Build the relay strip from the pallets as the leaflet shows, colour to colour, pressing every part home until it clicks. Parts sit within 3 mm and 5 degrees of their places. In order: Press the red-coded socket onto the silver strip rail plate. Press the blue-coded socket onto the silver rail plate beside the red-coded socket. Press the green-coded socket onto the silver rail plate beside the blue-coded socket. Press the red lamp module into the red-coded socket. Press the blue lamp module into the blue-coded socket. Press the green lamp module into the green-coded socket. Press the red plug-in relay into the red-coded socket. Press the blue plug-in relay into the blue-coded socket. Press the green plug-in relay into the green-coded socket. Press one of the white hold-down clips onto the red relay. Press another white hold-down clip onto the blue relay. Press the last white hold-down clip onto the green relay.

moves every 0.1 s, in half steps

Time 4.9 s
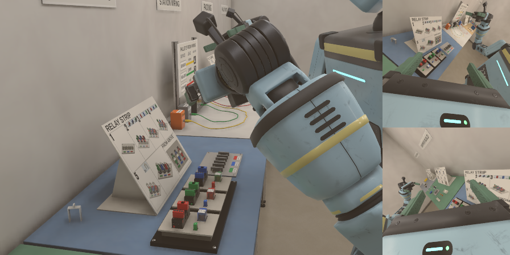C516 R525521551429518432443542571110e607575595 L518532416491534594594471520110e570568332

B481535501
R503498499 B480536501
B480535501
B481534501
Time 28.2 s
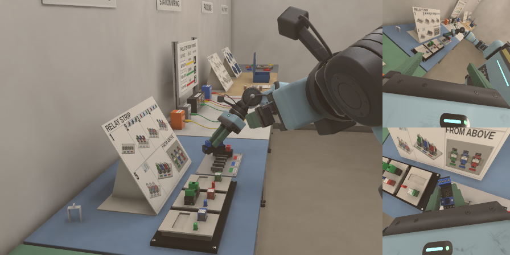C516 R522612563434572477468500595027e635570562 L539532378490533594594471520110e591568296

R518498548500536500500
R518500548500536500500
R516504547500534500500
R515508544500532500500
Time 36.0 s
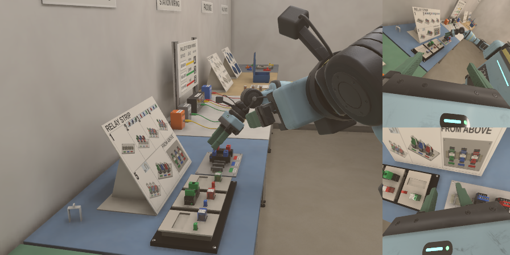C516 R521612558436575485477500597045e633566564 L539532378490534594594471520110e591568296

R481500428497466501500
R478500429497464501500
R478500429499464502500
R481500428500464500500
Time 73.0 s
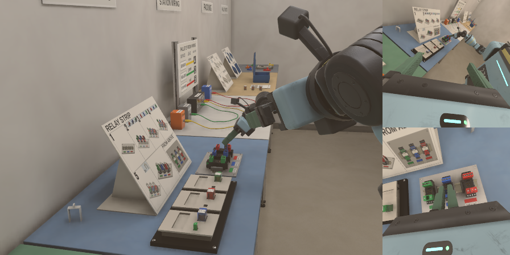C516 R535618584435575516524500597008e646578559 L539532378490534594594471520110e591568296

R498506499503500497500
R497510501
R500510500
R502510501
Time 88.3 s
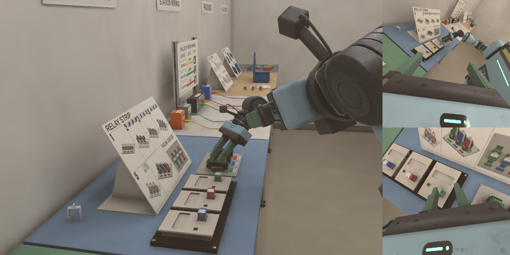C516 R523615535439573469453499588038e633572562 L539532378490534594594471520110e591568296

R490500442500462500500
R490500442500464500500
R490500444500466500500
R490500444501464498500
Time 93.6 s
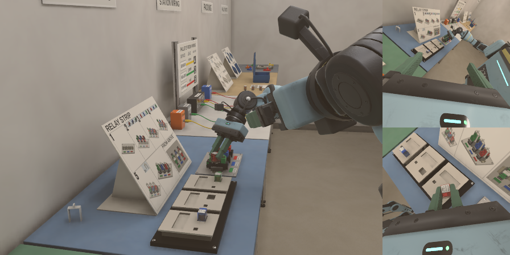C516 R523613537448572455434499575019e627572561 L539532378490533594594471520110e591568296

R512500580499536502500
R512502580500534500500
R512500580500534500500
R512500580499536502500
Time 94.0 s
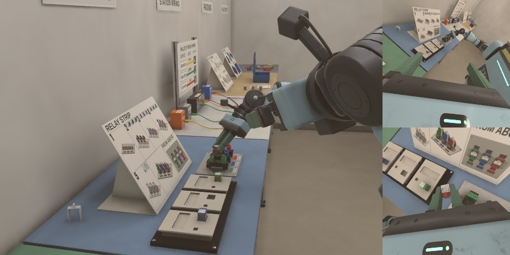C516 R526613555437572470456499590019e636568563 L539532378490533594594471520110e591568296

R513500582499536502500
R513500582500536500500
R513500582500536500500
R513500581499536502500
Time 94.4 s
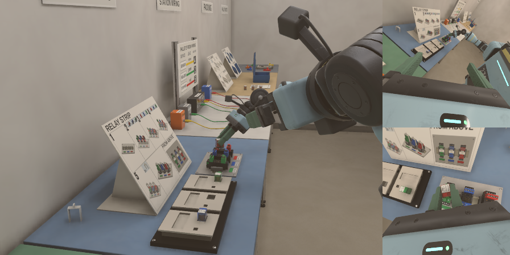C516 R529613573431571488483499598019e641567563 L539532378490533594594471520110e591568296

R515500581499536502500
R515500581499534502500
R516502579499534502500
R515506577500532500500
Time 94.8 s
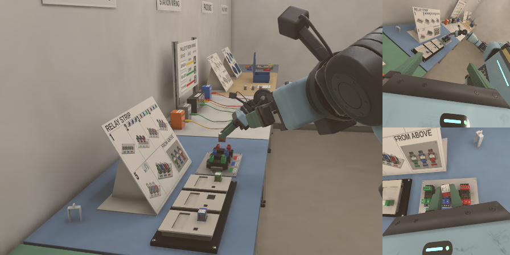C516 R533613591429570506509500600019e644568563 L539532378490533594594471520110e591568296

R513516570500530500500
R510524558499526502500
R506530533
R502528512500504500500
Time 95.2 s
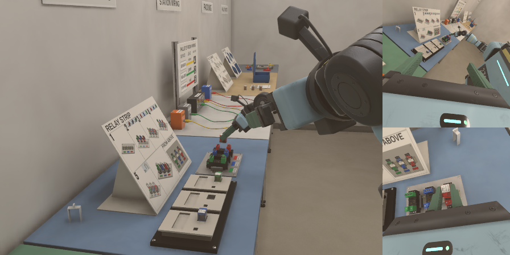C516 R535619601431570516523500597019e643569563 L539532378490534594594471520110e591568296

R502518501
R501506498
hold
hold
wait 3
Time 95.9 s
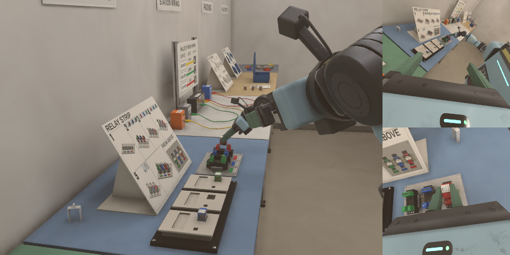C516 R535620601431570517524500597019e643570562 L539532378490534594594471520110e591568296

R499500502501502498500
R499504502501502496500
R499510502
R500516500501500498500
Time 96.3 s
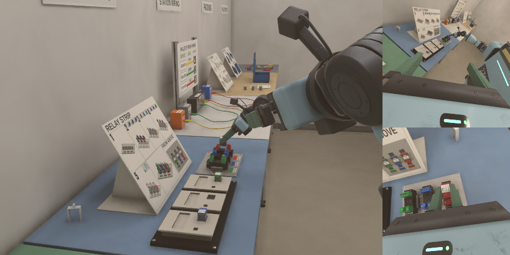C516 R535622601432571518524499597019e642569563 L539532378490534594594471520110e591568296

R500520500499500497500
R500526500498500495500
R503536499497500490500
R504542500498500488500
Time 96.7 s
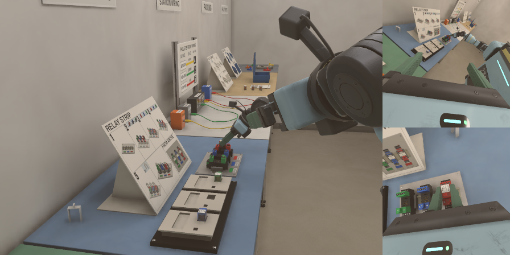C516 R534624601434573517524499597019e640569563 L540532378490533594594471520110e591568296

R506544500496500488500
R509552499494500487500
R511550500
hold
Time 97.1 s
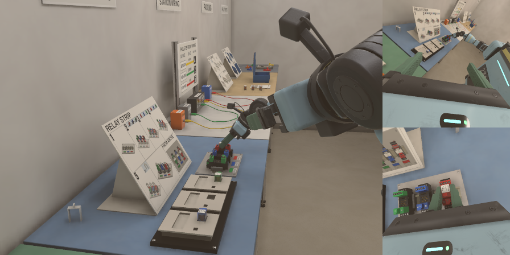C516 R534626601436575517524499597019e638569563 L540532378490533594594471520110e591568296

hold
R509536499
R506526500498500493500
R504516500500500496500
R502506501500500500500
R500498500
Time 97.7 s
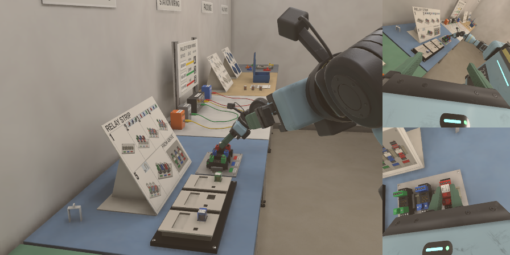C516 R534626601436575517524499597019e639569563 L539532378490533594594471520110e591568296

R500496500502500501500
hold
hold
hold
hold
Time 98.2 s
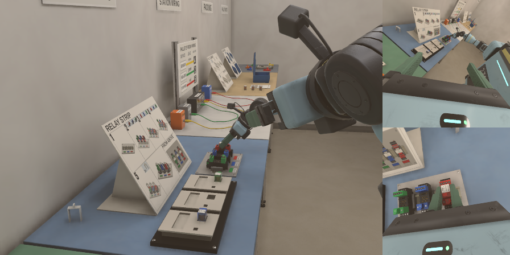C516 R534626601436575517524499597019e639569563 L539532378490534594594471520110e591568296

R500498500500500500515
R500502500500500500512
hold
R502506501500500500500
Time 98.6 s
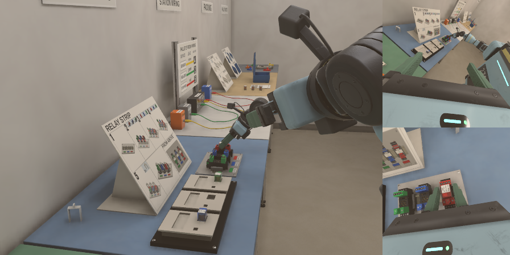C516 R534626601436575517524499597031e639569563 L539532378490534594594471520110e591568296

hold
hold
R501502498
hold
hold
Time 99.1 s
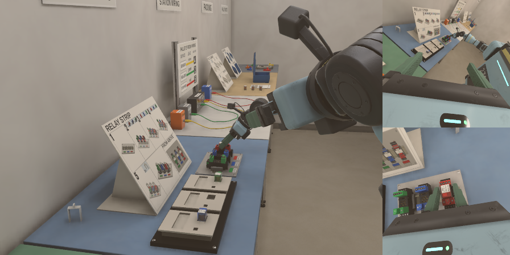C516 R534626601435574517524499597031e639569563 L539532378490534594594471520110e591568296

hold
R500486500
R500468496
R500456483500494500500
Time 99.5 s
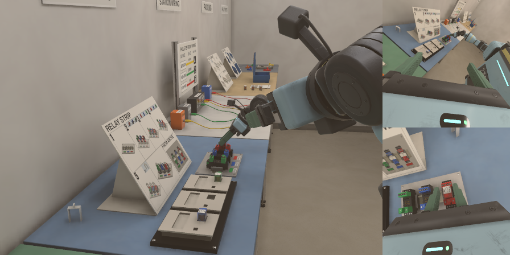C516 R534622600435574516524499597031e639567563 L539532378490534594594471520110e591568296

R500456461497488501500
R500468434494480504500
R504484413493472506506
R507494402491468507500
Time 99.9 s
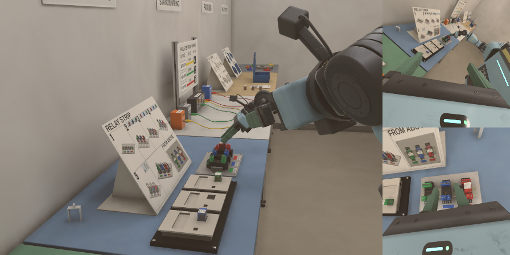C516 R534616585431573502507503600037e645568563 L539532378490533594594471520110e591568296

R509496396490466509500
R508498392492466510500
R507500391491466512500
R502502391493466512500
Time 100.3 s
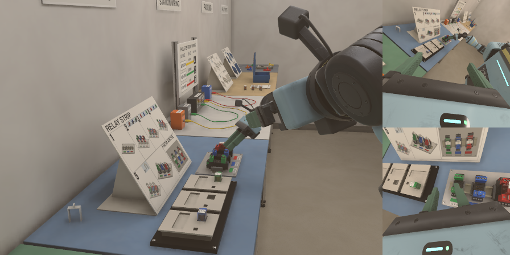C516 R536615561428566479480509598037e650575559 L539532378490533594594471520110e591568296

R498504392495466513500
R495504393497466514500
R492506394499468514500
R485508395500468517500
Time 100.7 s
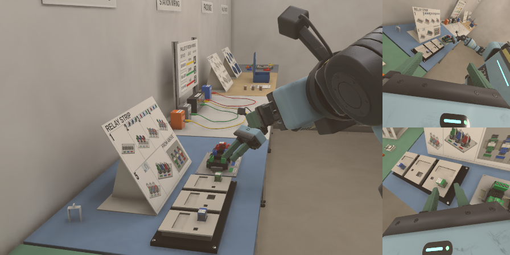C516 R534616540429559462459508591037e650580557 L539532378490534594594471520110e591568296

R478510397502468518500
R471510398505468515500
R464508400505468509500e441528487
R462506401506468502500e427526484
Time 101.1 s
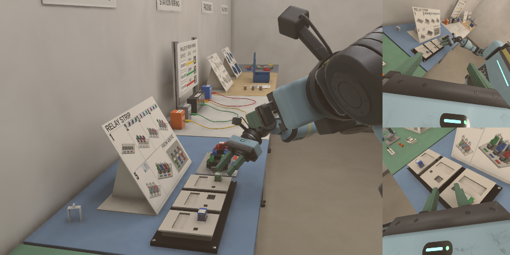C516 R527619514436553445434500576037e640587554 L539532378490534594594471520110e591568296

R461504403505468498500
R462498405506466496500
R467498410509466493500
R470494413512468492500
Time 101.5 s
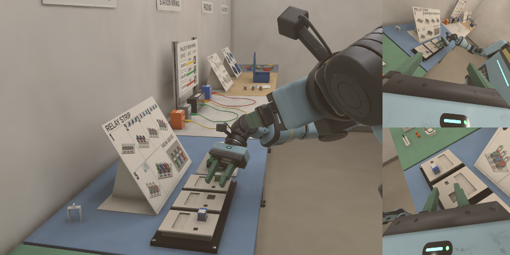C516 R518618493454559433417499556037e621591549 L539532378490534594594471520110e591568296

R471494415512468492500
R472494424514470491500
R473494431518472492500
R476496435516472493500
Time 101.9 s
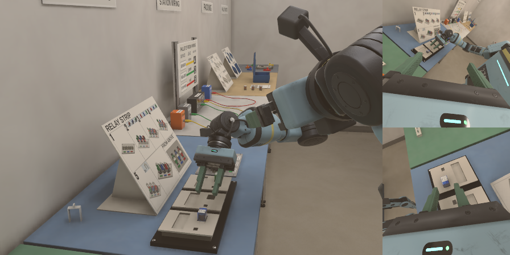C516 R513617478472568432407499538037e601591540 L539532378490534594594471520110e591568296

R482502437513474494500
R489510453508482497500
R494516472503490499500
R498512488
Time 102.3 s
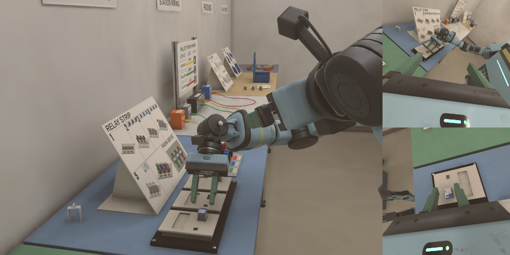C516 R510619467484573433403500523037e590590531 L539532378490534594594471520110e591568296

hold
hold
hold
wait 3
R498510499500498500500
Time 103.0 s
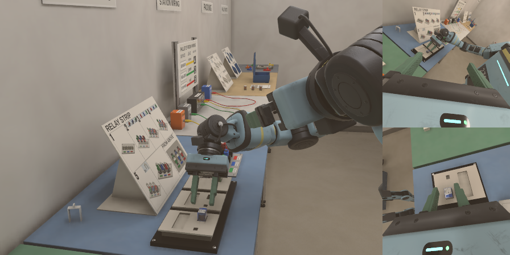C516 R510619467484573433403500523037e590590531 L539532378490534594594471520110e591568296

R498520499
R499528497
R498532499
R500528500
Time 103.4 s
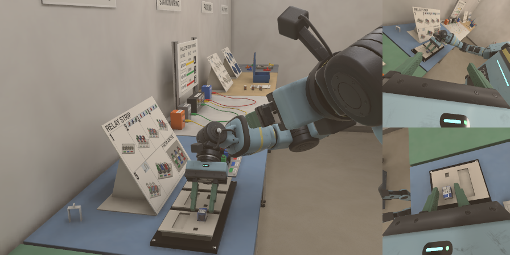C516 R510624466485573433403500522037e590592530 L539532378490534594594471520110e591568296

R500522500
R500512500
hold
hold
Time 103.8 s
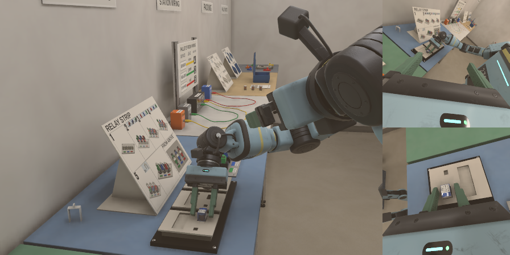C516 R510628467485573433403500522037e591593529 L539532378490534594594471520110e591568296

R500500500500500500462
hold
hold
hold
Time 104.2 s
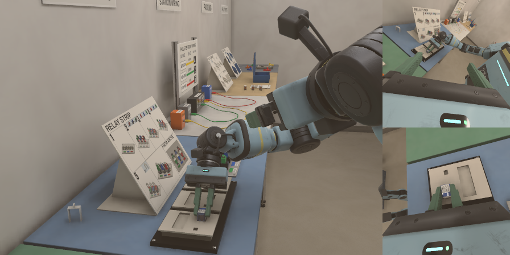C516 R510628467485573433403500522019e591593529 L539532378490534594594471520110e591568296

hold
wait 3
R500484500
R501466503500502500500
R503462519497510501500e514498519
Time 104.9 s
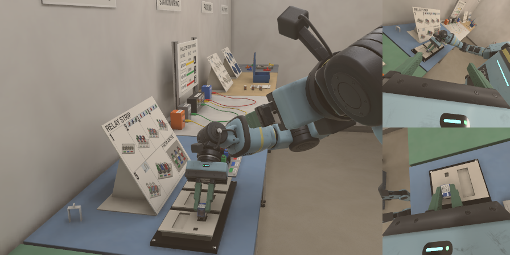C516 R510623467483572433403500524019e591592530 L539532378490533594594471520110e591568296

R506466535494520504500
R504470534489526506500
R499468530484530509500
R500472539484532509500
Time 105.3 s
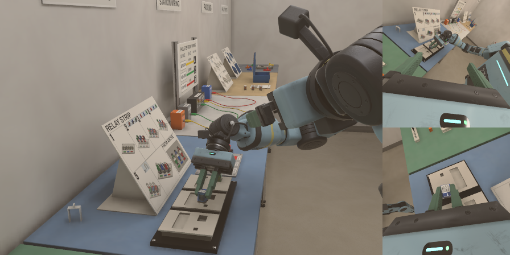C516 R510617474468566432409498541019e599593537 L539532378490533594594471520110e591568296

R500470556488534508500
R497468572491536507500
R497470583493536506500
R497472594496536505500
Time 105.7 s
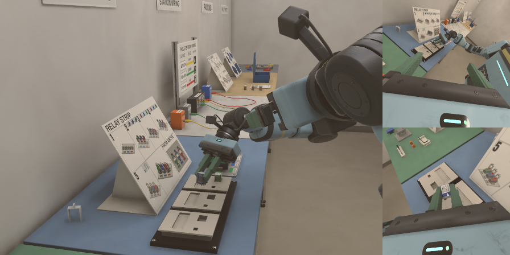C516 R510610489447559440424497564019e611590546 L539532378490533594594471520110e591568296

R499476601496536505500e553480534
R501482608497538503500
R505488612497538501500
R512498612496536500500
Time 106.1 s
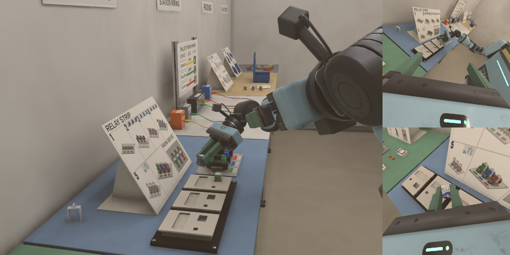C516 R511606513430557456445498584019e623585554 L539532378490533594594471520110e591568296

R515508614496538499500
R521514611496538494500e548486515
R527518607495536491500e544492509
R529522606497536490500
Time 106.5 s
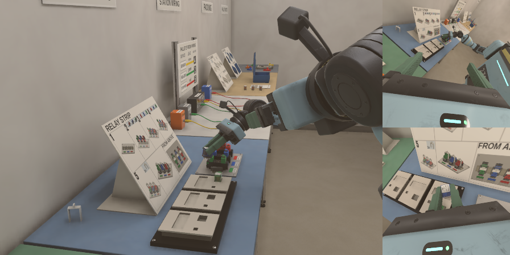C516 R516610541422559477474503597019e635581557 L539532378490533594594471520110e591568296

R530522609498536488500
R532518609498536488500
R534514610501536487500
R535512608503534486500
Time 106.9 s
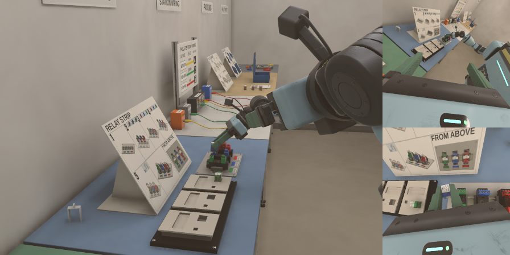C516 R524613565425566498502504600019e642579558 L539532378490533594594471520110e591568296

R534510606506532485500
R528512597504530489500
R523518582503526493500
R512526550501516496500
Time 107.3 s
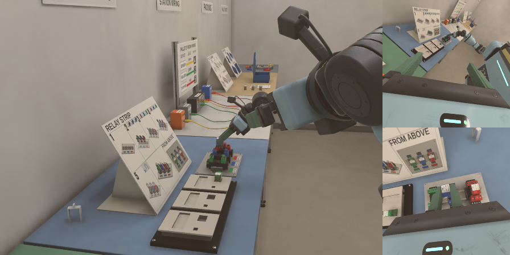C516 R530616583431571514521501598019e643578559 L539532378490533594594471520110e591568296

R505530519503508499500
R501522503
R498508499500500500500
hold
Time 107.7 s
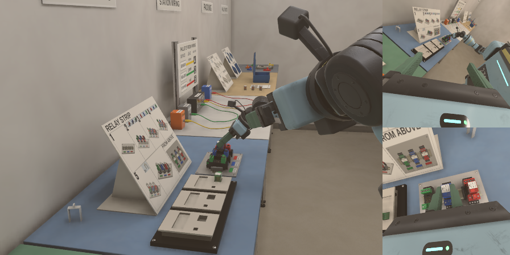C516 R530620586432571517524500597019e643580558 L539532378490534594594471520110e591568296

R500498500
hold
hold
hold
R501502498503498499500
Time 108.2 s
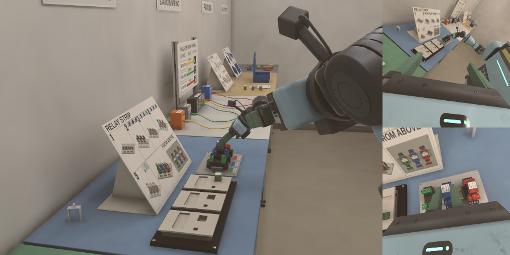C516 R530620586432571517524500597019e643579558 L539532378490534594594471520110e591568296

R501504498503498497500
R501508498
R500514500
R500520500499500497500
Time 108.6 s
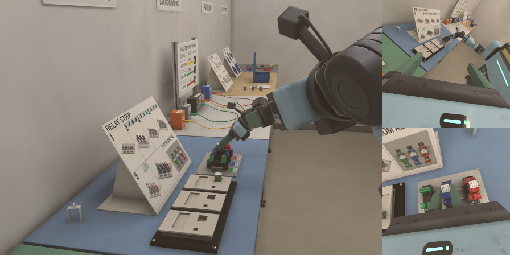C516 R530622585432572517523499597019e642580558 L539532378490534594594471520110e591568296

R502524501500500496500
R504534500498500493500
R504542500497500492500
R507542498495502490500
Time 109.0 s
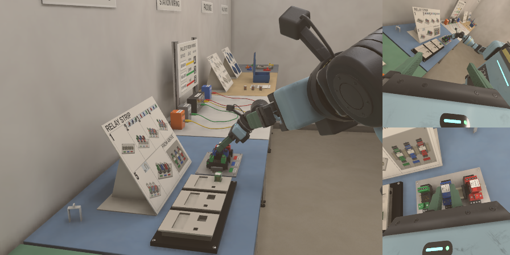C516 R530624585433573517523499597019e641580558 L540532378490533594594471520110e591568296

R507550498496502488500
R507550498
hold
R509534499
R509532499
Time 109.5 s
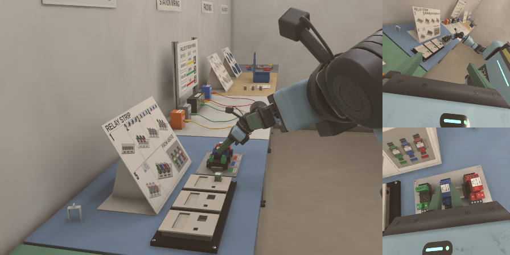C516 R530626585435574517524498597019e640580558 L540532378490533594594471520110e591568296

R506524500498500495500
R504512500499500497500
R502502501
R500494500500500500500
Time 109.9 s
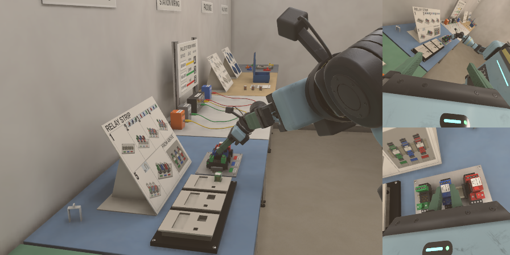C516 R530626585435574517524499597019e640580558 L539532378490534594594471520110e591568296

R500492500
hold
hold
hold
hold
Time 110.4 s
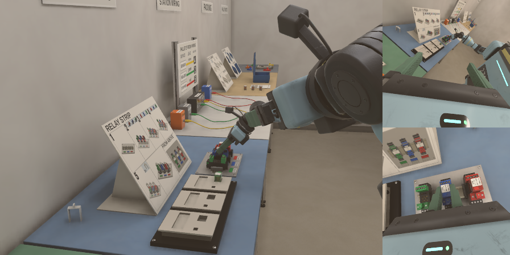C516 R530626585435574517524499597019e640580558 L539532378490534594594471520110e591568296

R502496501501500503515
R502500501501500503512
R503508499
hold
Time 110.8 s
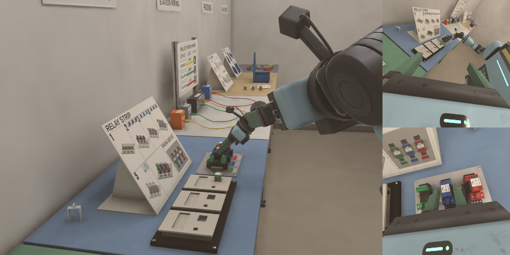C516 R530626585434573517524499597031e641580558 L539532378490534594594471520110e591568296

hold
hold
hold
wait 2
R500486500
